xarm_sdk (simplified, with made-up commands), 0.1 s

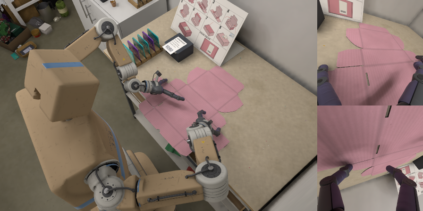R 529 -126 883, 62 35 -70, -14 93 34, 82, tips 0 -51 146, 0 48 147. L 497 115 887, 82 -26 -50, -9 -94 34, 126, tips 0 102 126, 0 -102 129. Base. Camera 115 -557 1968, 20 50 -84, 85 -52 -11
right.set_servo_cartesian([528.8, -125.7, 882.6, 154.2, 38.5, 171.7])
right.set_gripper_position(555)
right.move_thumb(0.0, -51.3, 146.2)
right.move_index(0.0, 47.6, 146.7)
left.set_servo_cartesian([496.6, 114.7, 886.9, 146.1, -52.6, 22.7])
left.set_gripper_position(850)
left.move_thumb(0.0, 101.6, 126.2)
left.move_index(0.0, -101.9, 128.9)
base.move(0.0, 0.0, 0.0)

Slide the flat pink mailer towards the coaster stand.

right.set_servo_cartesian([519.5, -82.7, 878.9, 153.1, 37.7, 170.5])
right.set_gripper_position(530)
right.move_thumb(0.0, -47.1, 146.2)
right.move_index(0.0, 47.6, 146.6)
left.set_servo_cartesian([490.8, 156.0, 886.9, 145.1, -52.2, 23.5])
left.move_thumb(0.0, 101.7, 125.9)
left.move_index(0.0, -104.7, 126.7)
base.move(0.0, 0.1, 0.0)
